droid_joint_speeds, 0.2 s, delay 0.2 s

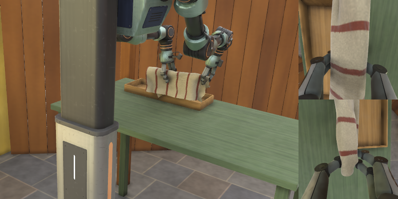R joints 39 -9 56 9 -93 6, 611 -94 158, 0 28 -96, 100 0 0, 3, tips 0 -8 144, 12 18 144, -12 5 143. L joints 40 -10 49 1 -87 6, 612 98 127, 0 -17 -99, -100 0 0, 25, tips 0 16 143, 12 -20 147, -12 -32 148. Torso joints 870. Base. Camera -979 -771 660, 80 49 -34, 54 -84 6

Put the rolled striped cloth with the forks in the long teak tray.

[0.00, -0.01, 0.01, -0.01, 0.00, 0.00, 1.00, 0.000, 0.000, 0.000, 0.000, 0.000, 0.000, 0.000, 0.000, 0.000, -0.01, 0.01, 0.01, 0.01, -0.01, 0.00, 0.92, 0.000, 0.000, 0.000, 0.000, 0.000, 0.000, 0.000, 0.000, 0.000, 0.000, 0.035, 0.024, 0.01]
